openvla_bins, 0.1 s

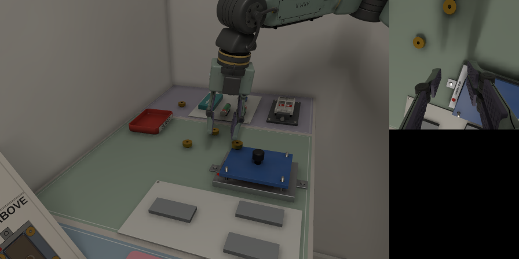R 63 -6 666, -9 85 52, 99 11 0, 42. Camera 1204, -3 -89 -46

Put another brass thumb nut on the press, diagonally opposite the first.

121 127 132 135 99 117 88
